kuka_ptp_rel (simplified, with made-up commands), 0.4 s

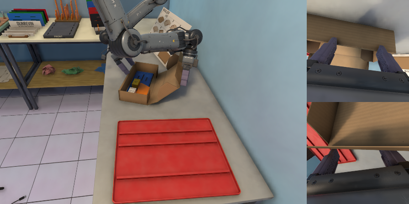R joints 19 11 -53 81 29 -108 28, 424 -149 131, -7 -42 -91, 18 89 -42, 94. L joints 44 0 -148 104 -7 -95 149, 122 34 76, 60 -9 -80, 14 99 0, 94. Torso joints 619. Base. Camera 293 -921 657, -1 75 -66, 100 6 5

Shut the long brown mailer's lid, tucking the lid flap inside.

R: PTP_REL {A1 -11.70, A2 6.79, A3 1.88, A4 22.47, A5 5.33, A6 0.67, A7 -7.15}
R: GRIP(93.9)
L: PTP_REL {A1 0.10, A2 0.03, A3 0.06, A4 -0.02, A5 -0.10, A6 0.09, A7 0.04}
L: GRIP(94.0)
